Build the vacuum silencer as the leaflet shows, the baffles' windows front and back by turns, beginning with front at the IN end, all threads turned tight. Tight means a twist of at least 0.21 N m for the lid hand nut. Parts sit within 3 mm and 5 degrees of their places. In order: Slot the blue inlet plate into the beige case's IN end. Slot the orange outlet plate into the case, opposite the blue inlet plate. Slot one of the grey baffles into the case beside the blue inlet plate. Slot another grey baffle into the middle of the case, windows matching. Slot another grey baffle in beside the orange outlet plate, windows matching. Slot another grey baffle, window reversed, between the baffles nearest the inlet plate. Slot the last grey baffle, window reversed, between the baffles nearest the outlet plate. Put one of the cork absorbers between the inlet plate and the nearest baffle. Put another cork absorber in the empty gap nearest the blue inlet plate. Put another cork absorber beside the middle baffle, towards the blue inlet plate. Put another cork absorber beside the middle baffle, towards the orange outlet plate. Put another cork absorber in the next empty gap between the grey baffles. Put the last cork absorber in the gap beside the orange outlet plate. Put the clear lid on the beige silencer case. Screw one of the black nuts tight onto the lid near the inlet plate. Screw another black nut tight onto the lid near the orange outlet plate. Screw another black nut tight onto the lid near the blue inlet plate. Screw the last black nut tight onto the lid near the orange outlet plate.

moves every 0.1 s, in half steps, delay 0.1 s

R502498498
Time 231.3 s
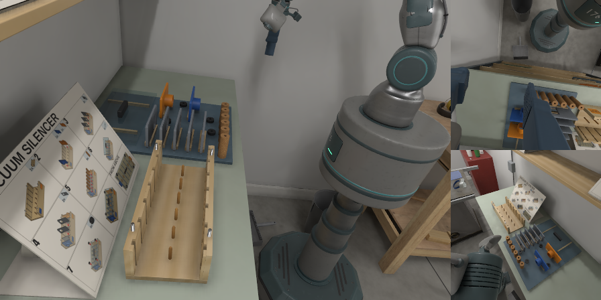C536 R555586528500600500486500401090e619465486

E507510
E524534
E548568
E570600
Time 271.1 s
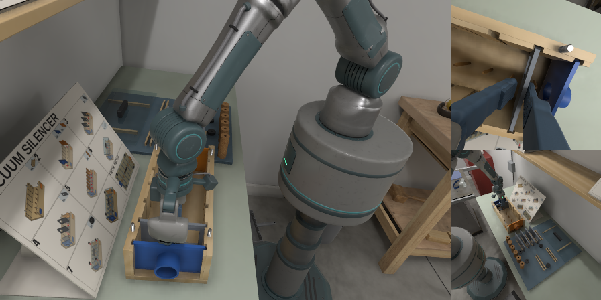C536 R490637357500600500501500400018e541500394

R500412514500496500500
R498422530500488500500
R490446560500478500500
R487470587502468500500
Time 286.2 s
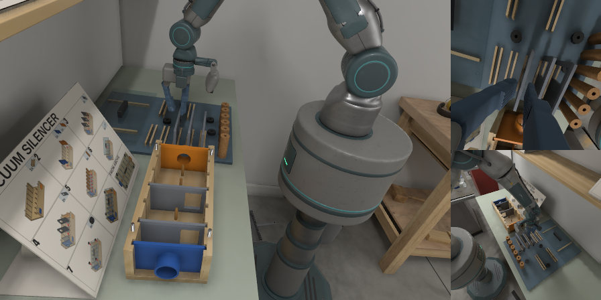C536 R482627470500600500600500498018e538486458

R502498498
R502500498
R502510500
R502522500
R502542500
R502554500
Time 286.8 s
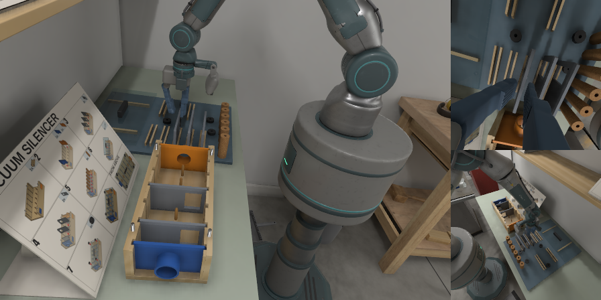C536 R482629470500600500600500498018e536488458

R500548500
R498532500
R500514498
hold
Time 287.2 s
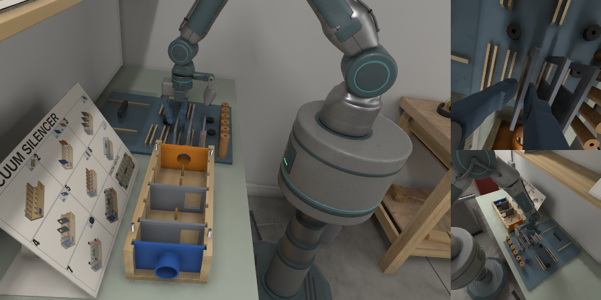C536 R481639470500600500600499498018e531494459

hold
R502498500500500502482
hold
R502498500500500500500
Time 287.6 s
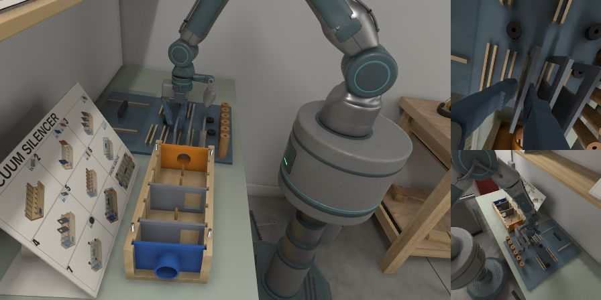C536 R481640470500600500600500498018e530494459

hold
hold
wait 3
R502484500
R502466500
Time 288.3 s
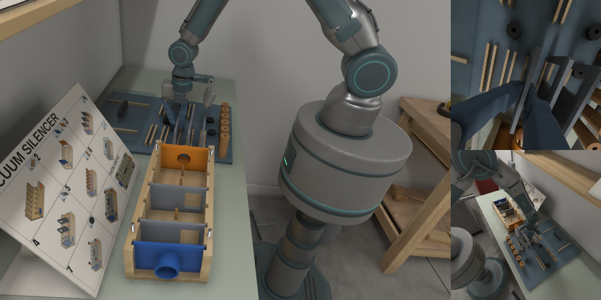C536 R481640470500600500600500498008e530494460

R502438500
R502412496500502500500
R504390488500508500500
R506384476500518500500
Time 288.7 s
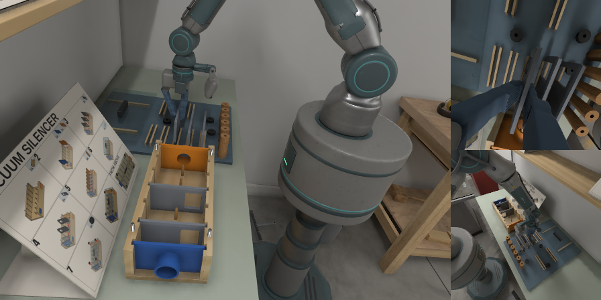C536 R481629470500600500600500498008e537487458

R511402452500538500500
R513430425500558498500
R515462401500576498500
R519484387498586499500
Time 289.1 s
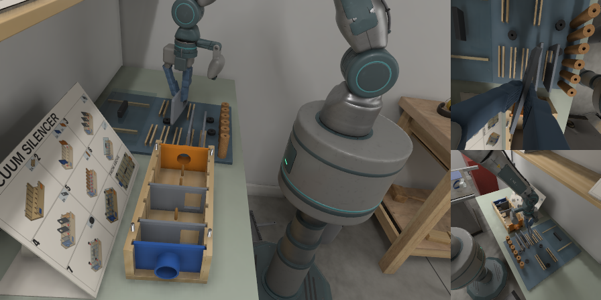C536 R483609461499600501596501472008e549476451

R522496381498592501500
R522498380498594501500
R522498382497594500500
R520500385496590502500
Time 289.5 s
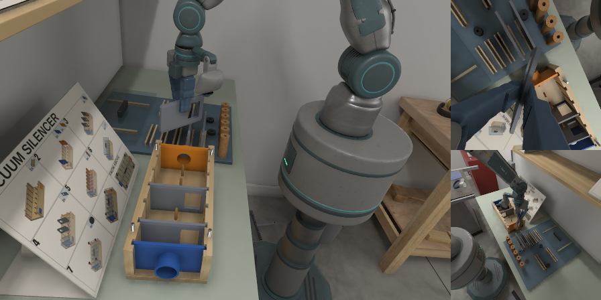C536 R486607438500600501560501420008e552474440

R518506401497578501500
R516514421497560501500
R511520453496538499500
R506524480498518500500
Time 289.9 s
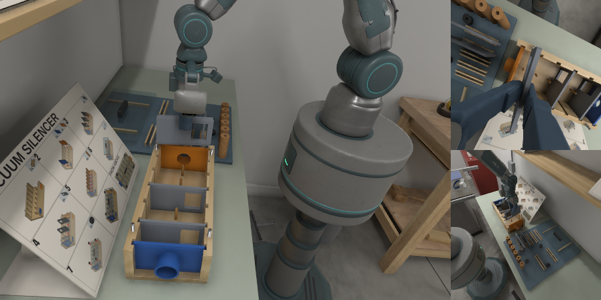C536 R490609417500600501509501400008e553474431

R502520498
R502516502
R502510502
R504508502
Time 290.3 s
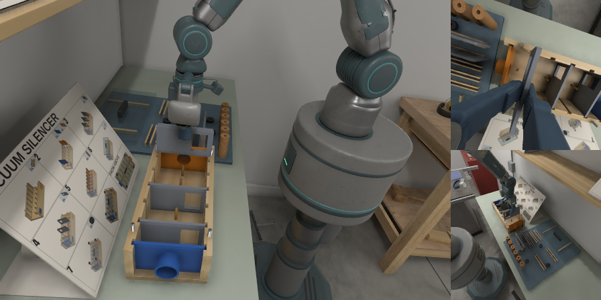C536 R490613414500600500501500400008e550477429

hold
hold
hold
hold
hold
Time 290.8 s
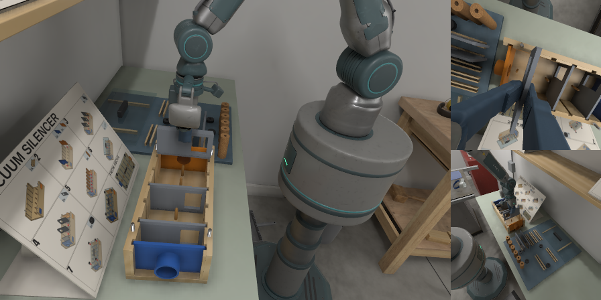C536 R490615414500600501501501400008e550477429

hold
hold
R502498504
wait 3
R502502500498500500500
R500510500
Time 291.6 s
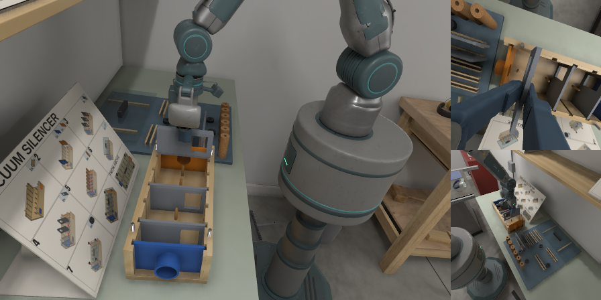C536 R490615415500600500501500400008e549477429

R500516502
R502518502
R504528502
R504540500
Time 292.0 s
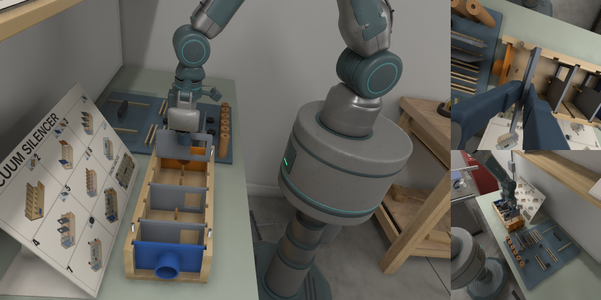C536 R490618415501600500501500400008e547479429

R502554502
R502562502
R502564502
R502560500
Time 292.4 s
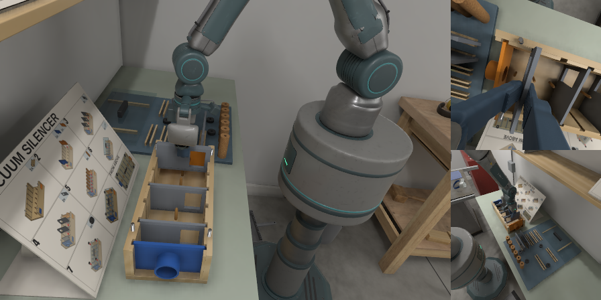C536 R490629415501600500501500400008e540485427

R502544500
R502526502
hold
R502502502
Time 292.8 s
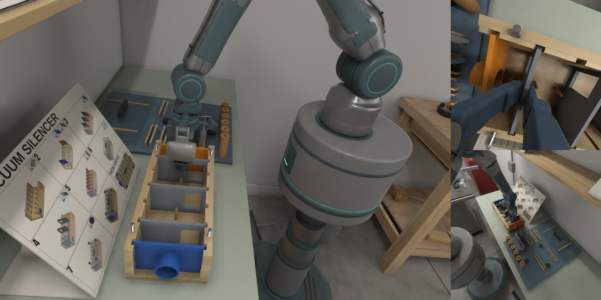C536 R490639414501600500501500400008e534491425

hold
hold
R504502502500500500510
hold
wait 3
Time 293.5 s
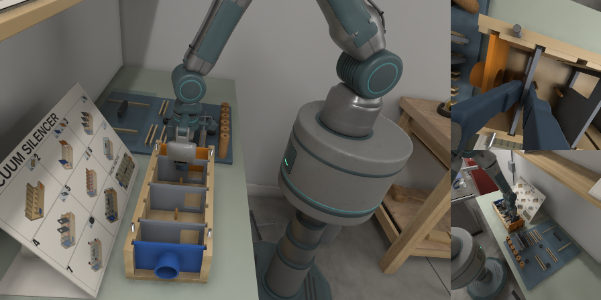C536 R490639414500600500501500400008e534491425

hold
hold
R502496502
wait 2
R502486498
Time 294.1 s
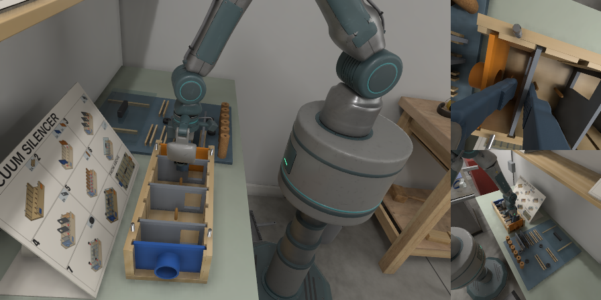C536 R490640415501600500501500400018e534491425

R502470494500500502500
R502440496
R504418502500502500500
R504412516500512500500
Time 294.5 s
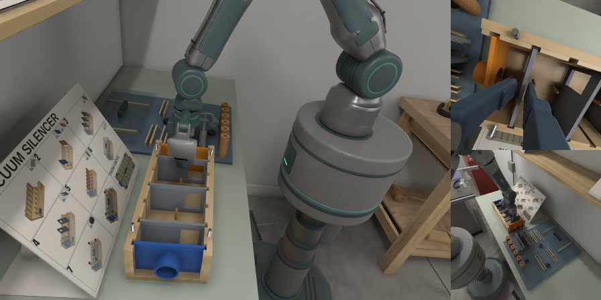C536 R490634414500600500501500400018e537488425

R508422530500524500500
R511446556500542500500
R515472579500562500500
R521490600500578498500
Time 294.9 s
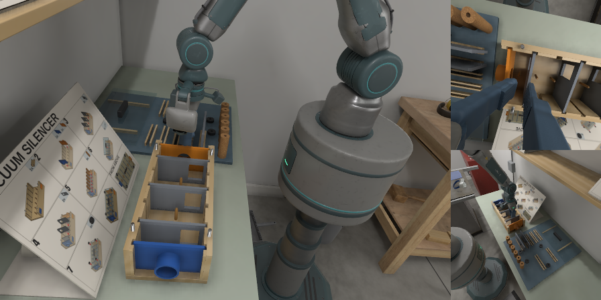C536 R491619419499600500484500401018e548478431

R524496612500588500500
R524498616500592500500
R525498616500592500500
R524498615501592499500
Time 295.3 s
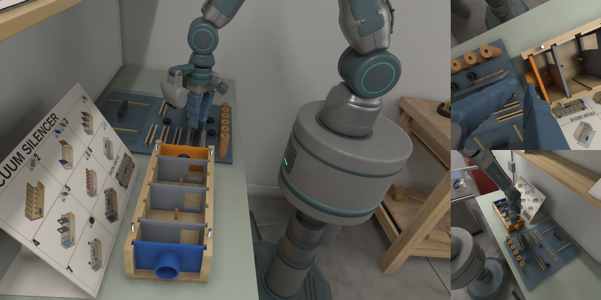C536 R495618441500600499430499428018e550475442

R523500612503588500500
R520506596503576499500
R517514575502560501500
R511530549502540500500
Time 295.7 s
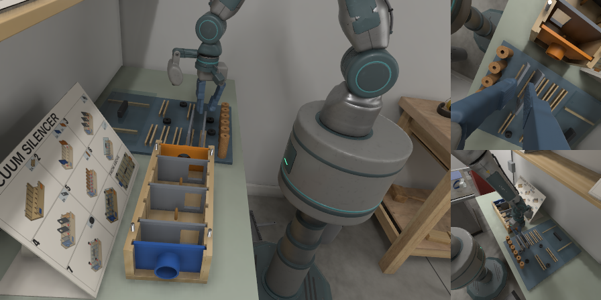C536 R500618463500600499402500482018e552475454

R508544527502522500500
R504538508
R502520502
R502506498
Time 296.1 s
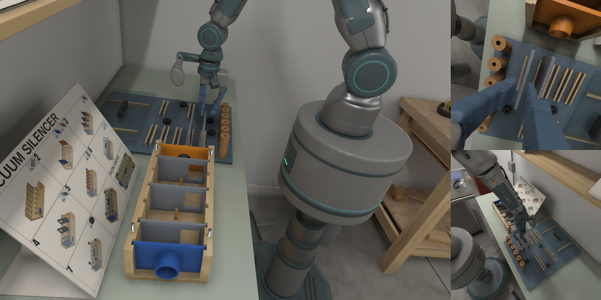C536 R501626470500600499400500502018e547479459

R502500498502500500500
hold
R502498500
hold
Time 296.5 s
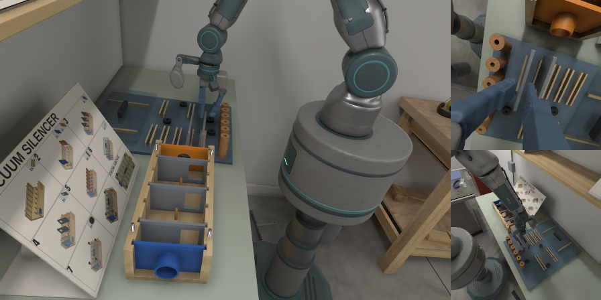C536 R501627470500600500400500502018e546479458

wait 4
R500498496
hold
hold
hold
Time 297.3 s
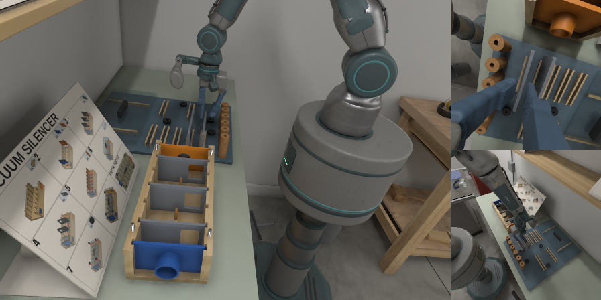C536 R501627470500600500400500502018e546479458

R504508500
R504524500
R502544500
R500554500
R504548498
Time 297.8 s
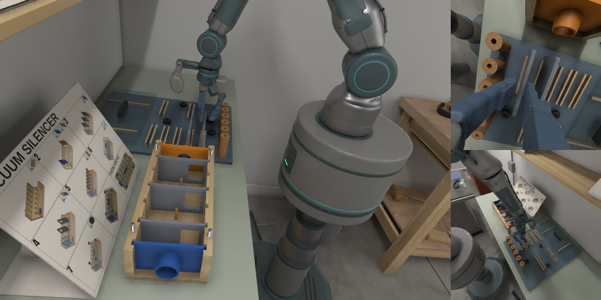C536 R501632470500600500400500502018e543482459

R506532498
R506514498
hold
hold
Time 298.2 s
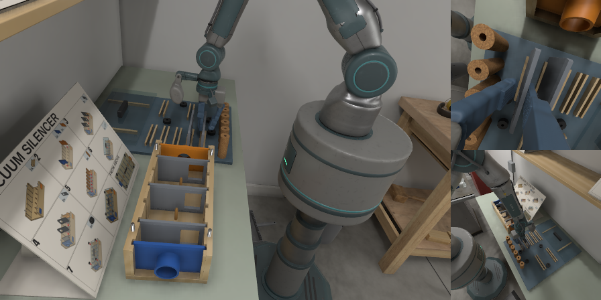C536 R502640470500600500400500502018e537487460

R502498500500500500482
hold
hold
hold
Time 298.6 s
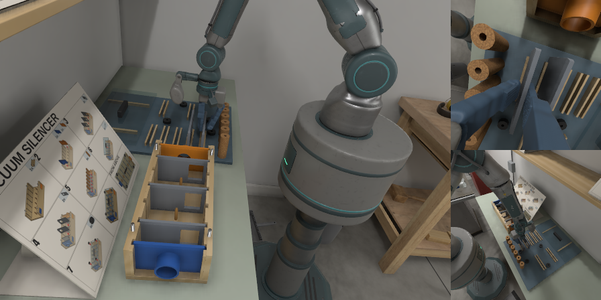C536 R502640470500600500400500502008e537487460

hold
hold
R502484500
R502468500
R502440498
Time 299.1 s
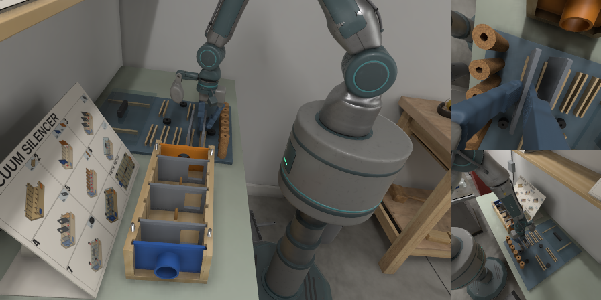C536 R501638470500600500400500502008e538487460

R502416496
R500394490500496500500
R500388478500490500500
R496402452500478500500
